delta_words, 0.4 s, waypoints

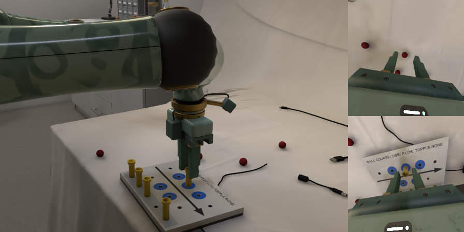R 32 366 702, 1 100 0, 45 0 -89, 31. L 57 366 1090, 23 96 12, 45 0 -89, 42. Base. Camera 1168, 0 34 94, 100 0 0

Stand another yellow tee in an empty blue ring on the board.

R up 10 open 1 L right 0 B500500500
